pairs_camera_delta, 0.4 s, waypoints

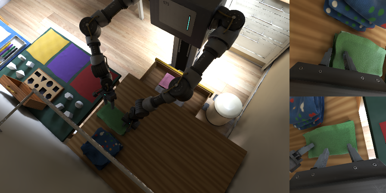R -238 58 1170, -5 76 65, -76 -45 47, 58. L -123 205 1168, -38 53 76, -79 -62 4, 36. Base. Camera 1949, -8 -37 -93

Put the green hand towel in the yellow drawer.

R: position x=-1 y=+0 z=+1 | L: position x=-1 y=+0 z=+1 rotation rx=+0.0 ry=+0.0 rz=+0.1 grip=-5 | base forward=+0 left=+0 turn_left=+0.0
